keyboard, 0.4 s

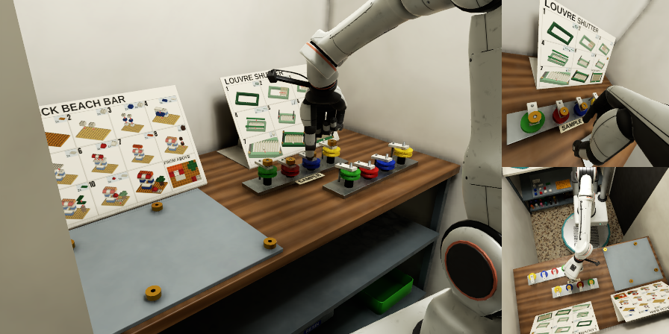R 159 386 977, -3 100 -5, 24 5 97, 27, tips 21 32 177, 22 100 178, 9 62 105, -14 57 94, -30 55 84. Base. Camera 1330, 0 41 91, 100 1 0

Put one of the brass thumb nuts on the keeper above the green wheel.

> a87 r1 s45 i1 q13 x5 thumb 0 3 -1 index 0 -3 -1 middle 0 0 -1 ring 0 1 -1 little 1 0 0
